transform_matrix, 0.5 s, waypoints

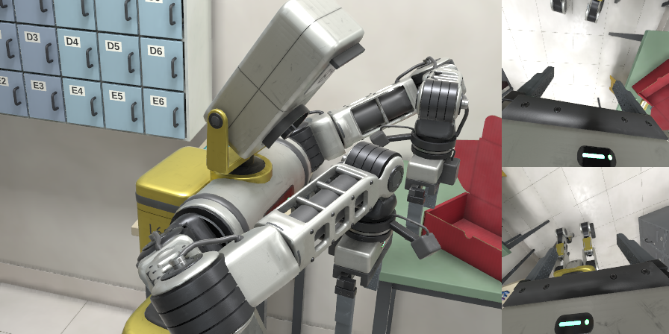R 302 -158 1111, 0 0 -100, 0 -100 0, 110. L 323 109 1115, 0 0 -100, 0 100 0, 110. Base. Camera 498 -912 1709, -39 80 -45, 90 44 2
right matrix: 1.000 0.000 0.000 0.302 0.000 -1.000 0.001 -0.158 0.000 -0.001 -1.000 1.111; gripper: 0.110
left matrix: -1.000 0.001 -0.001 0.323 0.001 1.000 0.000 0.109 0.001 0.000 -1.000 1.115; gripper: 0.110
base: 0.000 0.000 0.000

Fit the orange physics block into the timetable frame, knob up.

right matrix: 1.000 0.000 -0.001 0.302 0.000 -1.000 0.000 -0.159 -0.001 0.000 -1.000 1.111
left matrix: -1.000 0.000 0.000 0.323 0.000 1.000 -0.001 0.110 0.000 -0.001 -1.000 1.115
base: -0.026 0.000 0.007
